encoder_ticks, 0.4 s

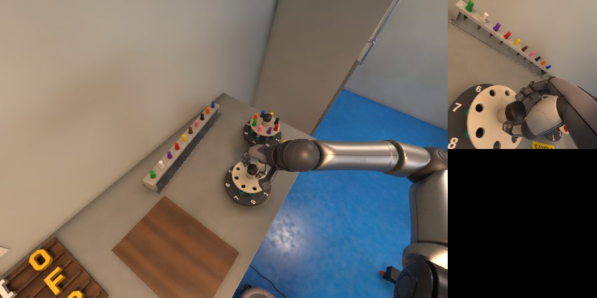R joints 169 90 14 129 -122 -76 66, 436 -303 128, 0 1 -100, 92 -39 -1, 38, tips 12 14 105, 20 64 106, 5 64 106, -8 34 55. Torso joints 770. Base. Camera 354 31 630, 30 -54 -79, -82 -57 8
3971,3077,2203,3519,665,1188,2796,38,12,14,105,20,64,106,5,64,106,-8,34,55,770,0,0,2048

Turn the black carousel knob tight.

3775,3174,2446,3362,1055,1331,1913,37,12,14,105,20,64,106,5,64,106,-8,34,55,770,0,0,2048
